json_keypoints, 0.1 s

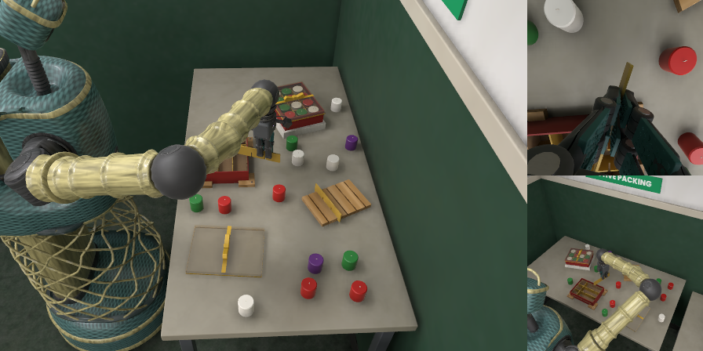R 693 36 116, 2 0 -100, -30 -95 0, 2. Base. Camera 698 -1057 1098, -1 71 -71, 100 2 1
{"arm": {"points": [691.0, 36.2, 235.9, 696.5, 46.5, 116.0, 689.8, 25.4, 115.9]}, "base": [0.0, 0.0, 0.000]}

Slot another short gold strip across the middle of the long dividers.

{"arm": {"points": [643.6, 64.7, 238.3, 646.2, 74.7, 118.3, 643.2, 54.9, 118.3]}, "base": [0.2, 0.0, 0.000]}
